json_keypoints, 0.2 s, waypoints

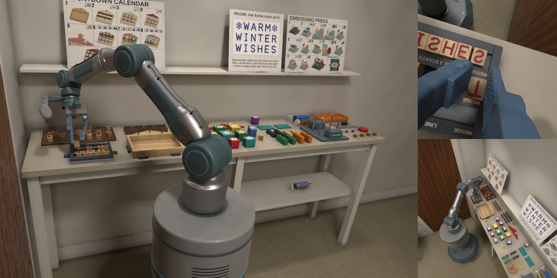R 364 472 70, -49 -10 -87, -19 98 0, 19. Base. Camera -867 211 609, 90 -21 -38, -19 -98 9
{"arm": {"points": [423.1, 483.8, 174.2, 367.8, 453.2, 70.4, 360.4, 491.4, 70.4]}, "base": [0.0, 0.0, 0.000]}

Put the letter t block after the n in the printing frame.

{"arm": {"points": [423.5, 482.9, 170.3, 367.6, 454.9, 66.5, 361.0, 489.3, 66.6]}}
